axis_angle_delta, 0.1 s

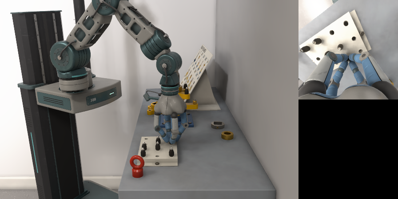R 563 -18 44, 0 0 -100, 66 75 0, 12, tips 0 -14 158, 16 0 159, 0 17 159, -15 0 159. Base. Camera 1111 -841 482, -59 76 -29, 80 60 -4

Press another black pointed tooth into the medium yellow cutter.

position: 0.0 0.0 -0.1; gripper: 0.0; thumb: 0.0 1.9 -1.2; index: -2.8 0.0 -2.0; middle: 0.0 -2.8 -2.0; ring: 2.8 0.0 -2.0
base: 0.0 0.0 0.0
